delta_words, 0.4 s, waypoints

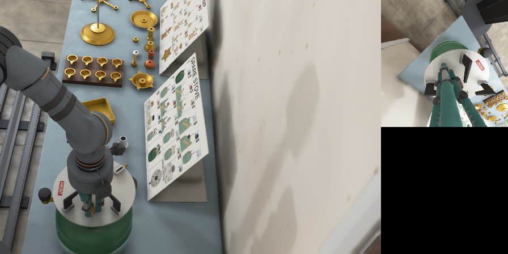R -83 1113 660, 1 100 0, -100 1 -6, 16. Camera 1391, 11 76 65, 99 -15 0

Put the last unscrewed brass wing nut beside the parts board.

R right 1 near 2 tipnear 1 ccw 53 close 7
